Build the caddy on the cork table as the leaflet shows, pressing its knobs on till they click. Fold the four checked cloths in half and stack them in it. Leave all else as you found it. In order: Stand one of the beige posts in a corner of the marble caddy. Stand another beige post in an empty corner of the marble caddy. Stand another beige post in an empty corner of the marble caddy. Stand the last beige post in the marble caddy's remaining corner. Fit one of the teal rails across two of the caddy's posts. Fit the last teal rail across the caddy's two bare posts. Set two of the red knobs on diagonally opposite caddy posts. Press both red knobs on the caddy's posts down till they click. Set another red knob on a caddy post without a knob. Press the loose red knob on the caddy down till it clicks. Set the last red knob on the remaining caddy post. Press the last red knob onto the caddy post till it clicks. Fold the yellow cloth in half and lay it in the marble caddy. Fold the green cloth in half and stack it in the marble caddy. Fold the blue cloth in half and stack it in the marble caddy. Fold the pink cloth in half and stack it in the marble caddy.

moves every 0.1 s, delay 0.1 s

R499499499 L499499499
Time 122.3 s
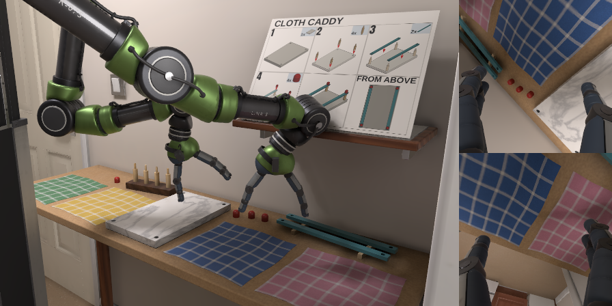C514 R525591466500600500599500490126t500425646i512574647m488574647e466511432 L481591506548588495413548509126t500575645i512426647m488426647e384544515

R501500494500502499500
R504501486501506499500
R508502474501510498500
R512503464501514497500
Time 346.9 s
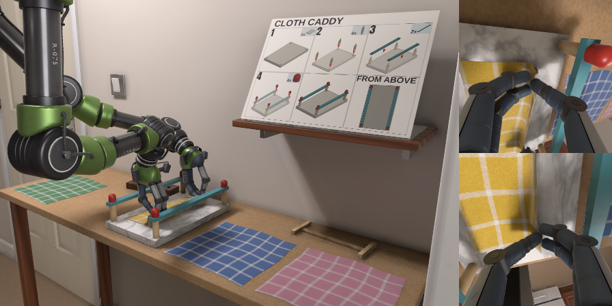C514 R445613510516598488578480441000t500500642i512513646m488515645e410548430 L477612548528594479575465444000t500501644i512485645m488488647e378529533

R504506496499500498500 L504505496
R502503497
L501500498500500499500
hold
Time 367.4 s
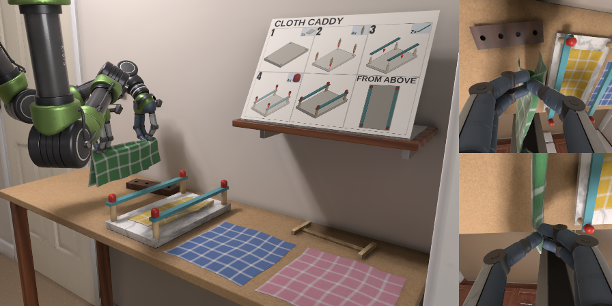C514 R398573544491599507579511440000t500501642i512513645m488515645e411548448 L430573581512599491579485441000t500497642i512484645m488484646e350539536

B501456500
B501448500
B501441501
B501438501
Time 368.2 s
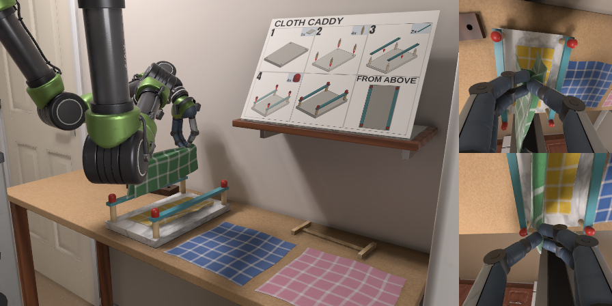C514 R436573516490599507579512441000t500501642i512513645m488515645e447548422 L469573553511599491580486441000t500497642i512484645m488484646e386539511

B500455500
B501465500
B501477500
B500489500
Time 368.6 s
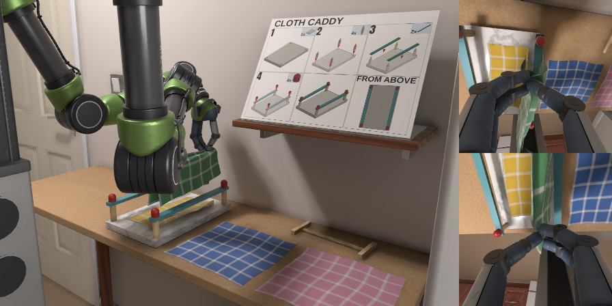C514 R451573505490599508579513441000t500501642i512513645m488515645e463548411 L484573542511599492580486441000t500497642i512484645m488484646e402539500

hold
hold
hold
hold
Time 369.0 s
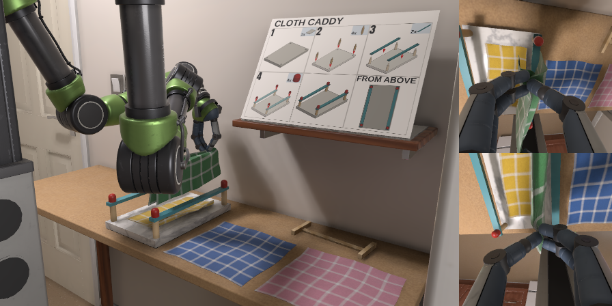C514 R451573506491599507580512441000t500501642i512513645m488515645e465548410 L484573543511599491580486441000t500497642i512484645m488484646e404539498

hold
hold
hold
hold
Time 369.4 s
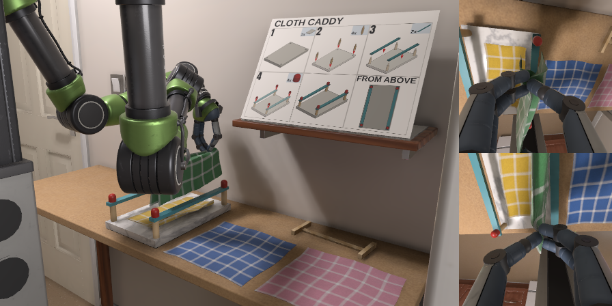C514 R452573505490599507580512441000t500501642i512513645m488515645e465548409 L485573542511599492580486441000t500497642i512484645m488484646e404539498

hold
hold
hold
hold
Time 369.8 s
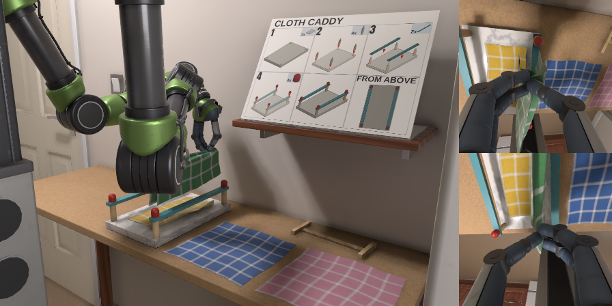C514 R452573505490599507580512441000t500501642i512513645m488515645e465548409 L484573542511599491580486441000t500497642i512484645m488484646e404539498

hold
hold
hold
hold
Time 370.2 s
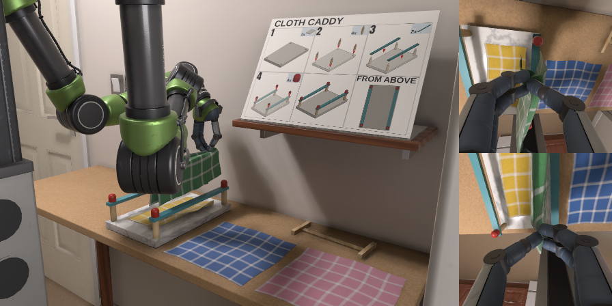C514 R452573505490599507580512441000t500501642i512513645m488515645e465548409 L484573542511599491580486441000t500497642i512484645m488484646e404539498

hold
hold
R498501500 L498501500
R496503501 L496503501
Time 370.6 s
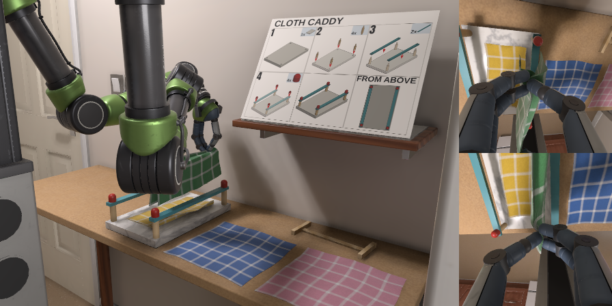C514 R452573505490599507580512441000t500501642i512513645m488515645e465548409 L484573542511599491580486441000t500497642i512484645m488484646e404539498

R493505503 L493505503
R492506503 L492506504
R491509503 L491508504
R492511503 L491511504
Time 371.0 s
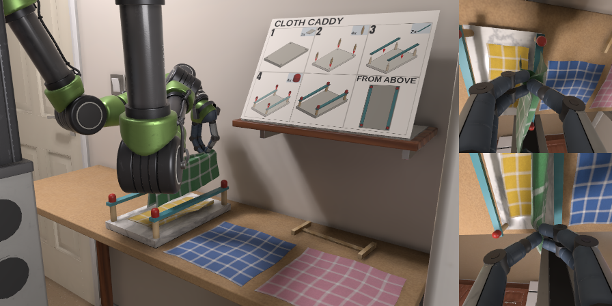C514 R450575506490599507580512441000t500501642i512513645m488515645e465548410 L482575543511599491580486441000t500497642i512484645m488484646e403540498

R494516502 L493515503501500501500
R497519500 L497518500
R502520497 L503519496502500502500
R507518493500500499500 L508517493
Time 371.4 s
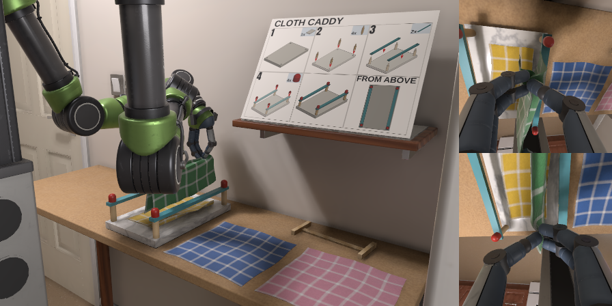C514 R448580507490599507580512441000t500501642i512513645m488515645e464548409 L480580545510599492580487441000t500497642i512484645m488484646e402540497

R511513491499500499500 L511513491502500502500
R511509490499500498500 L512509490
R511507490 L511506490
R509505491 L510505491501500501500
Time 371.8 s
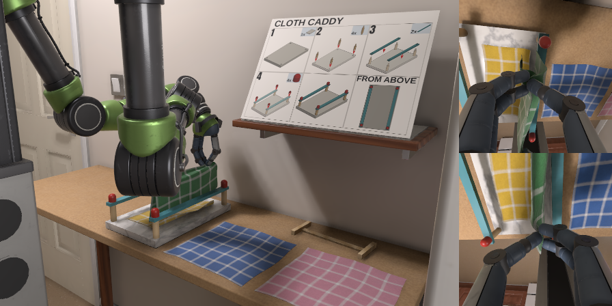C514 R451585505492599506580510440000t500501642i512513645m488515645e464549407 L484585542508599494580490441000t500497642i512484645m488484646e403540496

R508504493499500499500 L508504493
R506503494 L507503494
R504502496
L502500498
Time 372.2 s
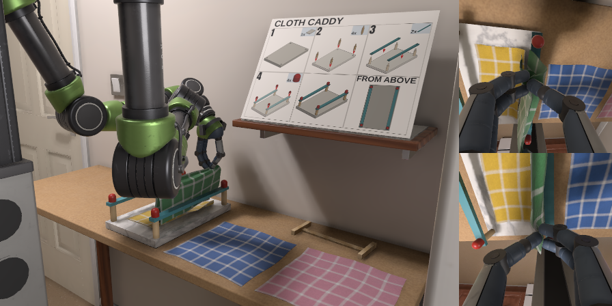C514 R454586503493600505580509440000t500501642i512513645m488515645e464549405 L487586540507600494580491441000t500497642i512484645m488484646e405540496

hold
L500499499
hold
hold
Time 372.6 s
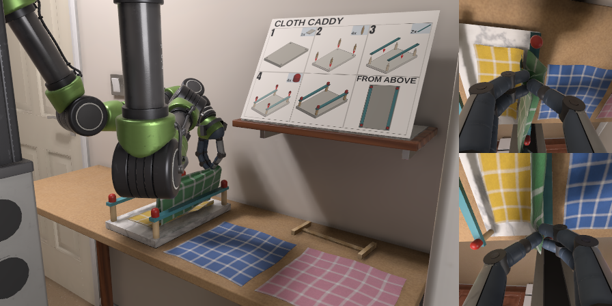C514 R455587503493600505580509440000t500501642i512513645m488515645e464549404 L487586540507600494580491441000t500497642i512484645m488484646e405540496

hold
hold
L500499499
R500500498
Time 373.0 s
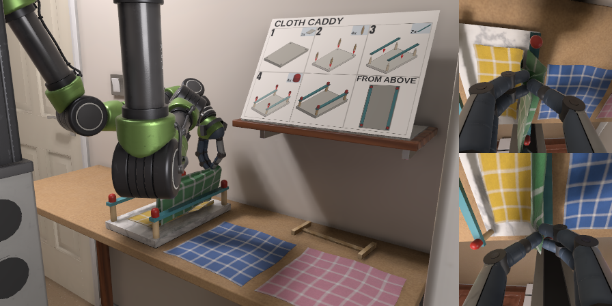C514 R455587503493600505580509440000t500501642i512513645m488515645e464549404 L487586540507600494580491441000t500497642i512484645m488484646e405540496

hold
hold
R499499499
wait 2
R498502500 L499502500501500501500
R497505500 L498505501
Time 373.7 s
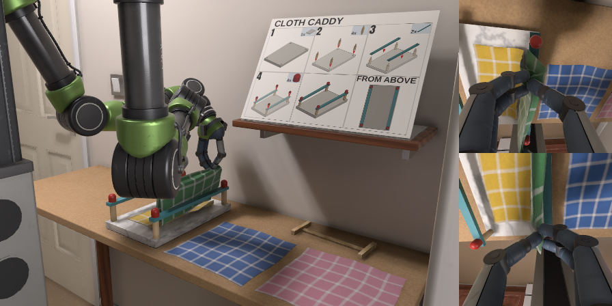C514 R455587502493600505580509440000t500501642i512513645m488515645e464549404 L487586539507600494580491441000t500497642i512484645m488484646e405540496

R496508501 L497508502501500501500
R495509502 L495509503501500501500
R493509504501500501500 L493510504501500502500
R491510506 L491510506502500502500
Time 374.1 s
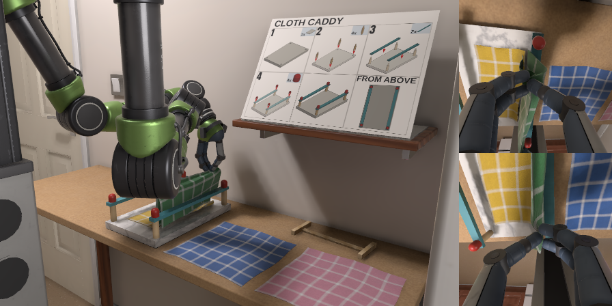C514 R454589503493600505580509440000t500501642i512513645m488515645e464549404 L487589540506600495580492441000t500497642i512484645m488484646e405540496

R488511508502500502500 L488511507
R486512509502500502500 L486512509502500501500
R485512509503500503500 L485513510501500502500
R485512510503500503500 L485513510502500502500
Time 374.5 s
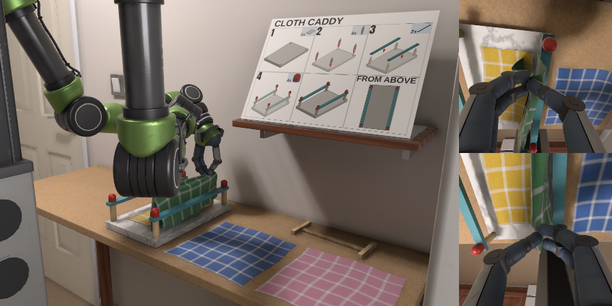C514 R450593506491599507580511441000t500501642i512513645m488515645e464549406 L483593543504600497580495441000t500497642i512484645m488484646e404540496

R485513510502500503500 L485513510502500502500
R485513510502500503500 L485514510502500502500
R485514509502500503500 L485514510502500503500
R485514509502500503500 L485514510502500503500
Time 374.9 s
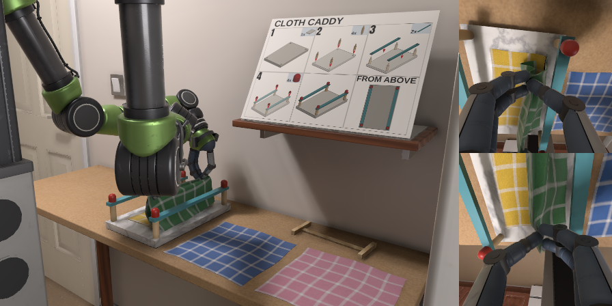C514 R446597509488599509579515441000t500501642i512513645m488515645e464549408 L478597546502600499580498440000t500497642i512484645m488484646e402541496

R485514509502500503500 L485514510502500503500
R485513510503500503500 L485514510502500502500
R486513509 L486513510502500502500
R486513509502500502500 L486513509502500502500
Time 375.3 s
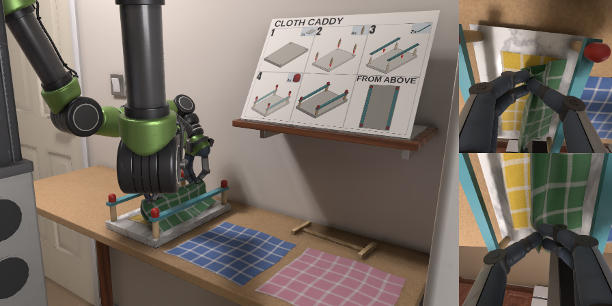C514 R441602513485598511579519441000t500501642i512513645m488515645e464548410 L473602550499600501580501440000t500497642i512484645m488484646e401541497

R487512508502500502500 L487512508502500502500
R488511507502500502500 L488511507502500502500
R490509506 L490509506
R491508505501500502500 L492508505501500502500
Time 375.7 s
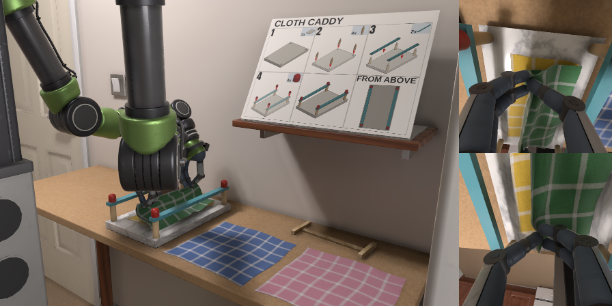C514 R436606516483598513578522442000t500501642i512513645m488515645e464548412 L469607553496600503580504441000t500497642i512484645m488484646e400541497

R492506504 L493506504
R494505503501500501500 L494505504501500501500
R496503501
hold
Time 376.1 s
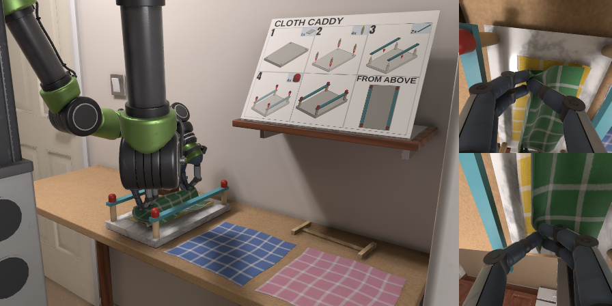C514 R434609518481597514578524442000t500501642i512513645m488515645e464548414 L466609555495600503580506441000t500497642i512484645m488484646e400541498

hold
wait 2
Rt500503498i500493498m500495499 Lt500498498i500506498m500508497
Rt500491502i500499500m500499501 Lt500511502i500503500m500503500
Rt500483503i500503501m500501502 Lt500519504i500500501m500500501
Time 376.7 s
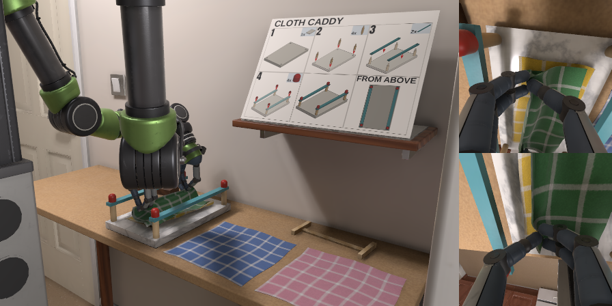C514 R433609518481597515578524442000t500500642i512513645m488515645e464548414 L466610556495600504580507441000t500497642i512484645m488484646e400541498

Rt500482503i500504501m500502502 Lt500520503m500498501
Rt500488502 Lt500513502
hold
Rt500499500 Lt500501500
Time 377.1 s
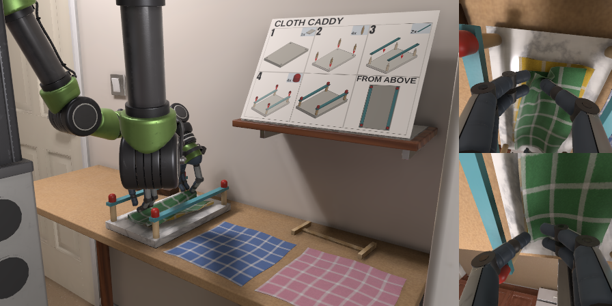C514 R433609518481597514578524442016t500483646i512515646m488516647e464548414 L466610556495600504580507441016t500517645i512484646m488484647e400541498

Li500499500
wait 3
R500495499 L500495499
R500491499 L500491499
R500486499 L500486499
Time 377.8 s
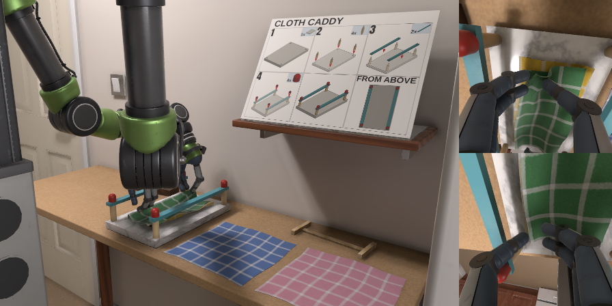C514 R433608518481597515578524442017t500482646i512516646m488517647e464548414 L466609556495600504580507441017t500518645i512483646m488483647e400541498

R500484499 L500483498
R502481497 L501480497499500499500
R504479494499500499500 L503478495498500498500
R509477491498500497500 L507476492497500496500
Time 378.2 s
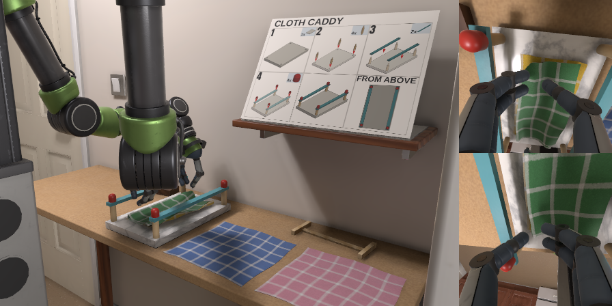C514 R434603518481597515578524442017t500482646i512516646m488517647e464548414 L466604555495600504580506440017t500518645i512483646m488483647e399541498

R513476487497500496500 L510475488496500494500
R515476485497500496500 L512476486494500493500
R515477485496500496500 L512477486494500492500
R513479486497500496500 L511479487494500493500
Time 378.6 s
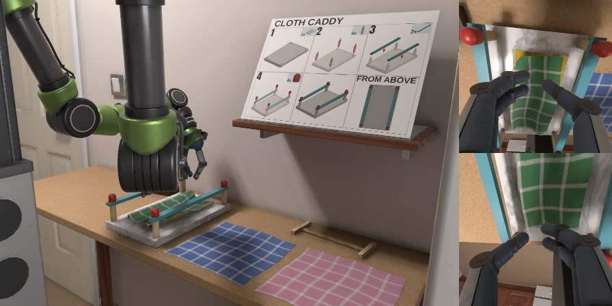C514 R438595514485598512579519441017t500482646i512516646m488517647e464548411 L470596552502600499580498440017t500518645i512483646m488483647e399541497

R512482488497500496500 L510481488495500493500
R510485489497500496500 L508484490496500494500
R509487491 L507487491497500495500
R506491493 L504491494
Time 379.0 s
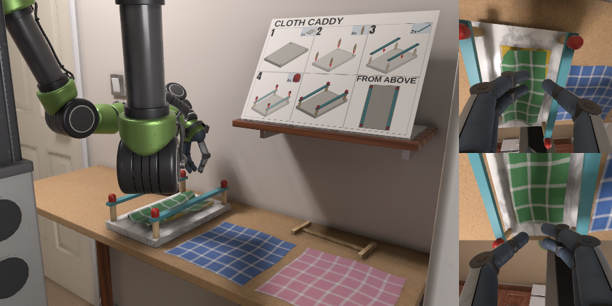C514 R442590510489599508579514441017t500482646i512516646m488517647e464548409 L473590548509599493580488441017t500518645i512483646m488483647e398542496

R503495496499500499500
hold
hold
hold
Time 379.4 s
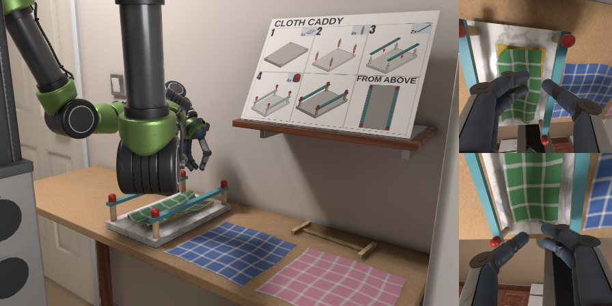C514 R443588509490599507579512441017t500482646i512516646m488517647e464548409 L474588547511599492579486441017t500518645i512483646m488483647e398542496

R504500495500500499500t500496500i500505500m500504500 L504500495499500499500t500505500i500495500m500496500
R509501490t500491500i500510500m500510500 L509500491498500498500t500510500i500490500m500491500
R514501485499500498500m500509500 L514501485497500497500t500509500i500491500m500491500
R517501482498500498500t500494500 L518501482497500496500
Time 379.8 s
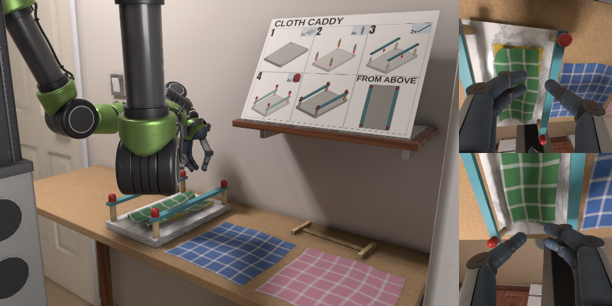C514 R445588508491599507580511441028t500477646i512522646m488522647e464549408 L476588546512599491579484441029t500524645i512478646m488478647e398542496

R521502479498500497500 L521502478497500495500
R525502476498500497500 L524502476496500495500
R529503471497500496500 L529503472496500494500
R532504467497500496500 L533503468495500493500
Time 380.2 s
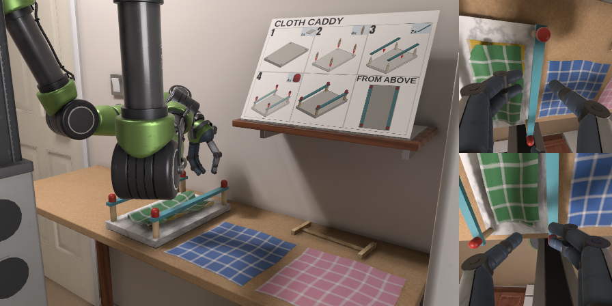C514 R452589501494600505580508440036t500473646i512526646m488526647e464549403 L483589538517598487578478442037t500527645i512474646m488474647e399542494

R535506464496500495500 L535505465495500492500
R537508463497500496500 L536508463495500492500
R536513463497500496500 L535513463496500493500
R535519463 L534519464496500495500
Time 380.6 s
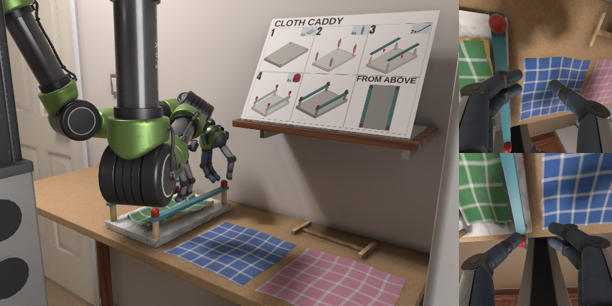C514 R464591489498600501580502440036t500473646i512526646m488526647e463548395 L495591527525595481576469443037t500527645i512474646m488474647e401542492

R533524464 L532523466
R532526465 L530526467498500498500
R529527468 L527527470500500499500
R526528471 L525526473501500500500
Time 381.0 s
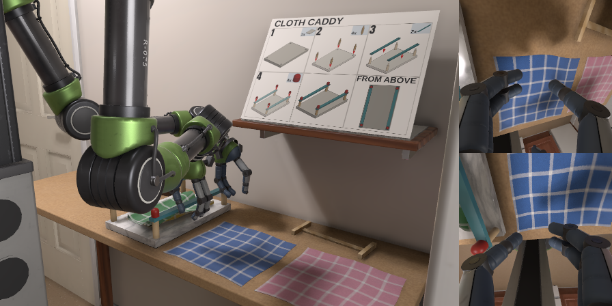C514 R475599477500600500580501440036t500473646i512526646m488526647e458547387 L506599516528593478575465444037t500527645i512474646m488474647e406541490

R521527476 L521525477503500502500
R516526480 L517525481504500504500
R513523485 L514523485504500505500
R510521488 L511521488504500505500
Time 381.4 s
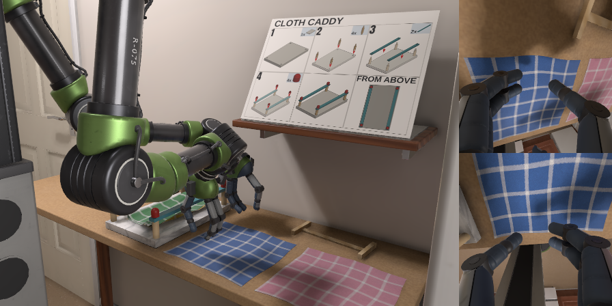C514 R483608470500600500580501440036t500473646i512526646m488526647e453546385 L513608509525595481576468443037t500527645i512474646m488474647e411539489

R508518491 L509518491504500505500
R506516492 L507515492504500505500
R505514494 L506512494504500504500
R504511495 L504510494503500503500
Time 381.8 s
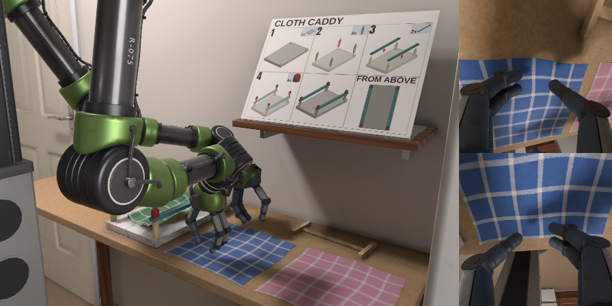C514 R486614467500600500580500440036t500473646i512526646m488526647e452546385 L516614506519597485578476442037t500527645i512474646m488474647e417536489

R502507497 L502506496502500502500
R501503498 L500503498
L499501499
hold
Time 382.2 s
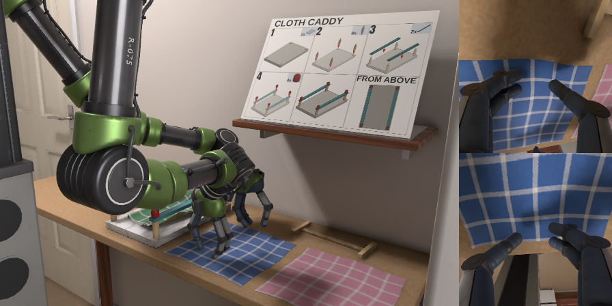C514 R487617466500600500580500440036t500473646i512526646m488526647e451546386 L517617505517598487578479441037t500527645i512474646m488474647e420535489

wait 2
R499503500 L500502499502500502500
R499506500 L500505499503500504500
R499509499 L501508499505500506500
R499510499 L500510499505500507500
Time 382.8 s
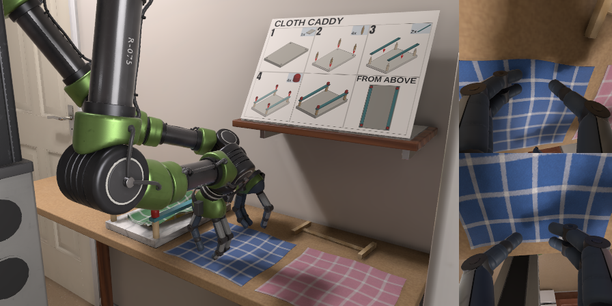C514 R487618466500600500580500440036t500473646i512526646m488526647e451546386 L518618504515598489579481441037t500527645i512474646m488474647e422534489

R499508499 L500508499505500506500
R499507500 L500506499505500506500
R499505500 L500504499504500505500
R499504500 L499503499504500505500
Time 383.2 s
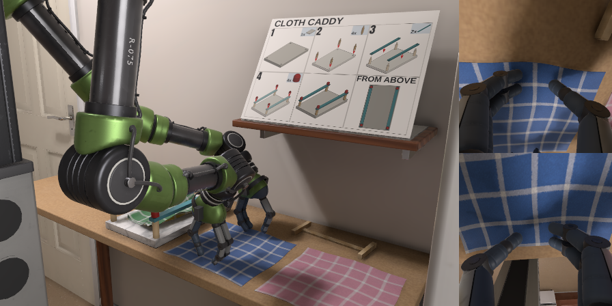C514 R487621465500600500580500440036t500473646i512526646m488526647e452546386 L518621504508600494580490440037t500527645i512474646m488474647e426531489

R499503500 L499503499503500504500
R499504500 L499504499503500504500
R499504500 L499504499
R499504500 L499503500502500502500
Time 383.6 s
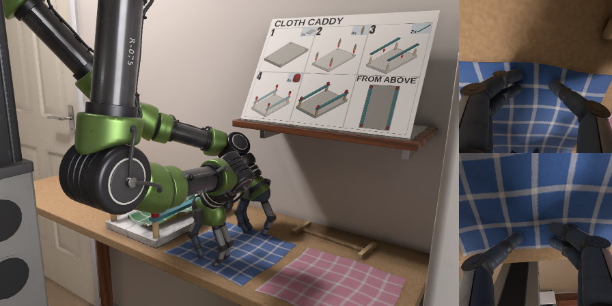C514 R487622465500600500580500440036t500473646i512526646m488526647e452546387 L518622504502600498580497440037t500527645i512474646m488474647e429529489

L498503499
L499501499501500501500
hold
hold
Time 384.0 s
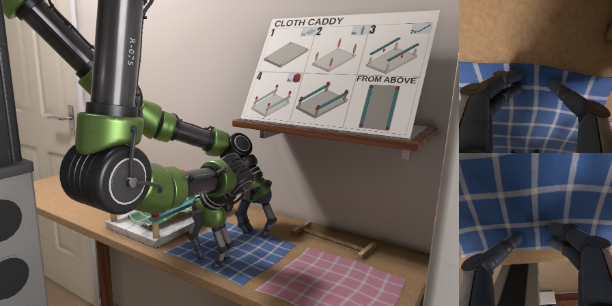C514 R487623466500600500580500440036t500473646i512526646m488526647e452546387 L518623504500600500580500440036t500527645i512474646m488474647e431527489

hold
Rt500504500i500496500m500496500 Lt500496500i500503500m500504500
Rt500505500i500495500m500495500 Lt500495500i500504500m500505500
Rt500505500
Rt500505500i500495500m500495500 Lt500495500i500505500m500506500
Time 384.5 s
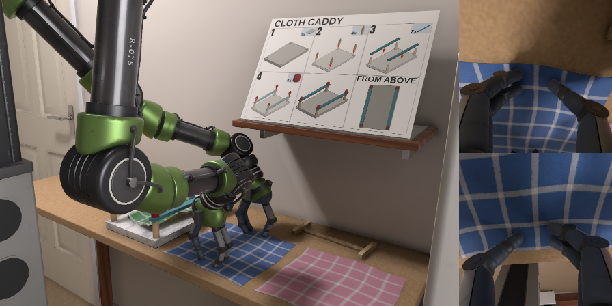C514 R487623465500600500580500440033t500475646i512524647m488526647e452546387 L518623504500600500580500440034t500525645i512475646m488474647e432527489

Rt500505500i500495500m500499500 Lt500495500i500505500
Rt500505500i500495500 Lt500495500m500501499
Rt500506500i500495500 Lt500495500i500505500m500501499
Rt500506500i500495500m500499500 Lt500495500i500505500
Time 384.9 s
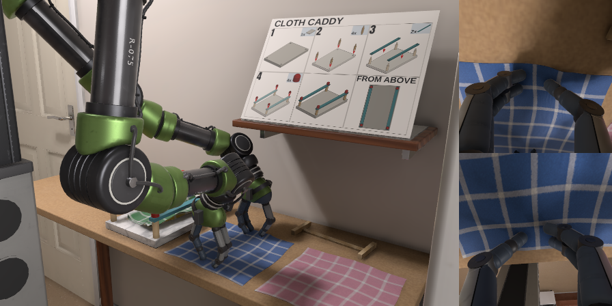C514 R487623465500600500580500440024t500481646i512518647m488526647e452546387 L518623504500600500580500440026t500520645i512479646m488475647e432527489

Rt500506500i500495500m500499500 Lt500495500
Rt500506500i500495500 Lt500495500i500501500
Rt500507499i500495500 Lt500495500
R500502499t500502499i500495500 Lt500494500
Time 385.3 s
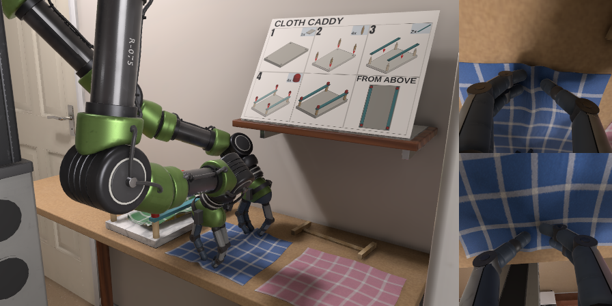C514 R487623466500600500580500440018t500485646i512513647m488526647e452546387 L518623504500600500580500440020t500515646i512480647m488476646e432527489

Ri500495500 Lt500494500
Ri500495500m500499500 Lt500493499
Ri500495500 Lt500495498i500504499m500503500
Ri500494500 Lt500490495i500510497m500508498
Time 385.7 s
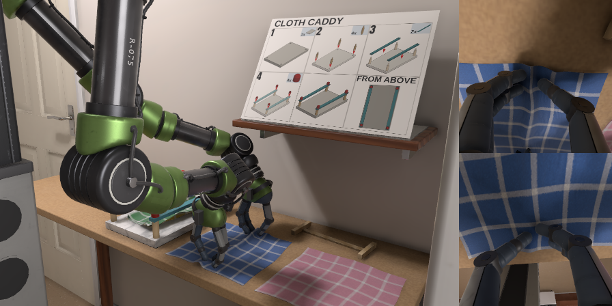C514 R487623465500600500580500440013t500486646i512508647m488525646e452546387 L518623504500600500580500440017t500511646i512479647m488476646e432527489

Rt500503499i500497499m500498500 Lt500486493i500514496m500512497
Rt500509496i500493496m500493498 Lt500487493i500514496m500511497
Rt500515494i500488494m500489497 Lm500508498
Rt500514493i500488494m500488496 Lt500492496i500509497m500507498
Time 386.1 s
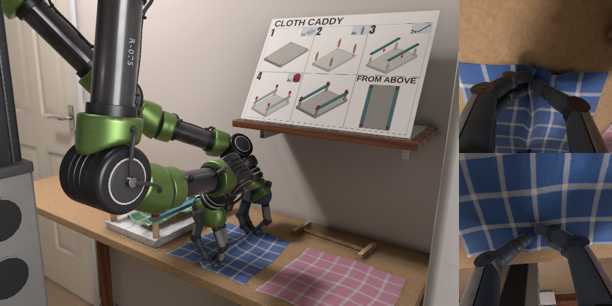C514 R487623465500600500580500440009t500489645i512506647m488524646e452546387 L518623504500600500580500440000t500501642i512487645m488484645e432527489

hold
Rt500509496i500492497m500492498
hold
hold
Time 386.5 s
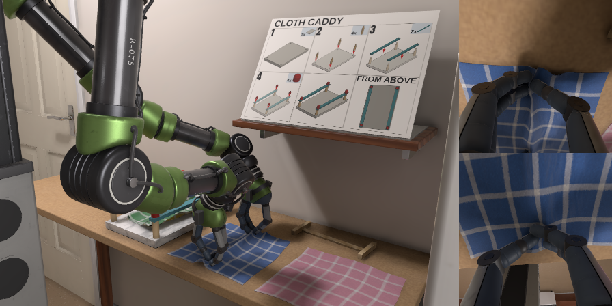C514 R487623466500600500580500440000t500496642i512501645m488517644e452546387 L518623504500600500580500440000t500501642i512487645m488484645e432527489

Ri500491496
Rt500509496m500493498
hold
R498499499t500506497i500494497m500495499
R498495499t500495501i500507500m500501500
R499492498t500482503i500516501m500507502
